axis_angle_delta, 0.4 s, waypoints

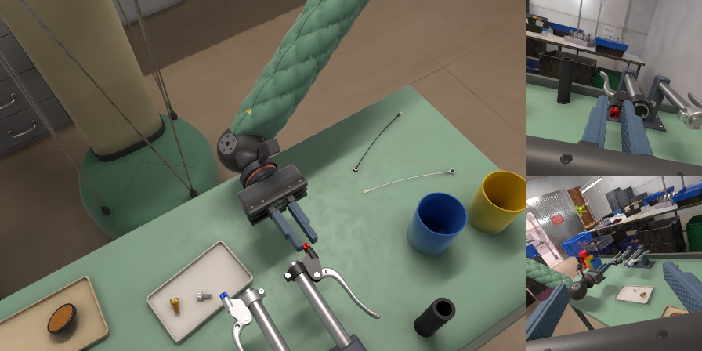R 518 -295 327, 72 69 -7, 68 -72 -18, 110. L 824 167 118, 100 0 0, 0 -100 0, 16. Camera 1054 4 777, -48 22 -85, 51 86 -6

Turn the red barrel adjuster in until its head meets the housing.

right position: 0.2 0.1 -0.1; rotation: -0.52 -0.08 0.85 0.1
left position: 0.1 -0.5 -1.3; rotation: 0.33 0.15 0.93 0.2; gripper: 1.5
